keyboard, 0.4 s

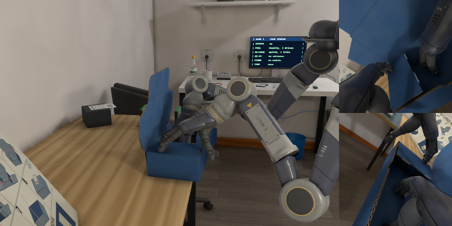R 59 422 990, -1 100 0, -39 -1 -92, 75, tips 15 2 124, 21 91 125, 4 91 125, -12 92 122, -28 93 107. L 46 363 842, -18 98 -6, 96 16 -21, 96, tips 15 24 116, 21 -117 118, 4 -118 118, -13 -119 114, -28 -114 95. Base. Camera 1238, 0 27 96, 100 1 0

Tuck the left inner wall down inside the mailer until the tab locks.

R> middle 0 1 1 L> a7 r10 s19 k4 e24 l3 thumb 0 -13 7 index -1 12 6 middle 0 2 3 ring 0 17 7 little 1 20 12
